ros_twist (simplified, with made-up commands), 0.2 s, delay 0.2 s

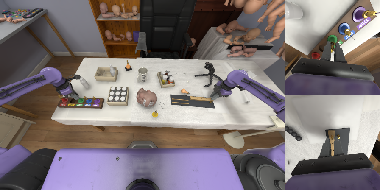R 474 -517 55, 0 0 -100, -100 1 0, 14. L 457 456 90, 0 0 -100, -84 -54 0, 16. Base. Head 0 58. Camera 119 0 651, 53 0 -85, 0 -100 0

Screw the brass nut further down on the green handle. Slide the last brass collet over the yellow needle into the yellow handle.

right_twist: {linear: {x: 0.000, y: 0.000, z: 0.000}, angular: {x: 0.00, y: 0.00, z: 0.00}}
right_gripper: {position: 0.014}
left_twist: {linear: {x: 0.001, y: 0.000, z: -0.005}, angular: {x: 0.00, y: 0.00, z: -2.10}}
left_gripper: {position: 0.000}
cmd_vel: {linear: {x: 0.000, y: 0.000}, angular: {z: 0.00}}
head: {pan: 0.00, tilt: 0.00}
